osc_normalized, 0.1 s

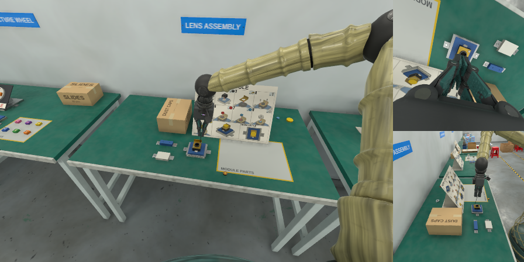R 721 -196 143, 8 4 -100, 34 94 7, 2. Base. Camera 132 -23 667, 73 -19 -65, -25 -97 0

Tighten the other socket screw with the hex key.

[0.021, 0.015, -0.002, 0.004, 0.037, -0.330, 0.99, 0.000, 0.000, 0.000]
